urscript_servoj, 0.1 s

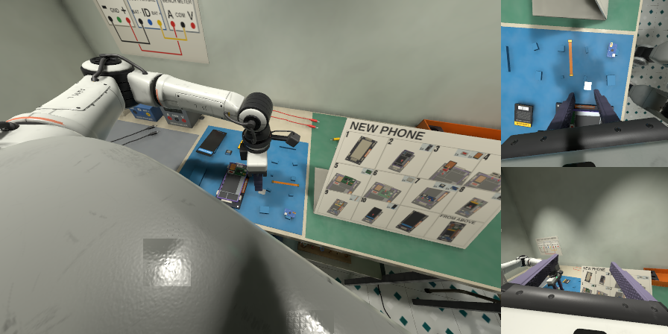R joints 10 47 65 137 -61 84 17, 314 -279 470, 69 72 -7, 67 -67 -31, 128. L joints 78 52 -91 121 -102 82 12, 384 188 57, 3 -5 -100, -84 -54 0, 47. Torso joints 386. Base. Head 35 53. Camera 130 42 523, 49 34 -80, 58 -82 0
servoj([0.1659, 0.8118, 1.1280, 2.3929, -1.0690, 1.4714, 0.2989]) # right
rq_move(0) # right
servoj([1.3695, 0.9097, -1.5895, 2.1099, -1.7821, 1.4228, 0.2125]) # left
rq_move(161) # left
set_torso([0.386])
set_base([0.000, 0.000, 0.0000])
set_head([0.6133, 0.9330])

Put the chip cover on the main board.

servoj([1.3802, 0.8263, -1.6099, 2.0730, -1.7726, 1.4686, 0.0414]) # left
set_base([0.000, 0.000, -0.0004])
set_head([0.6108, 0.9323])
